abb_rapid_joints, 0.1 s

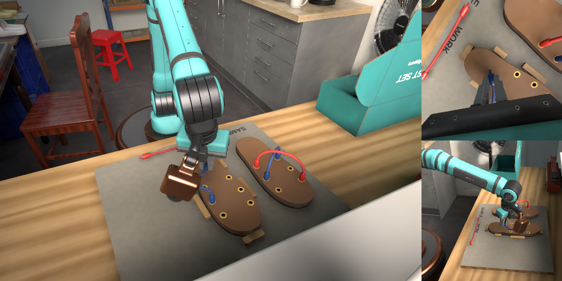R joints 0 18 90 7 85 27, 776 24 72, -22 12 -97, 47 88 0, 12. Camera 1247 -95 533, -75 21 -62, 27 96 0
MoveAbsJ [0.1,17.6,89.7,6.7,85.1,26.6], vmax, fine, tool0;
g_MoveTo 11.9;

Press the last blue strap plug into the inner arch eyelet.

MoveAbsJ [-3.3,12.9,94.6,-1.0,70.7,32.2], vmax, fine, tool0;
g_MoveTo 0.0;
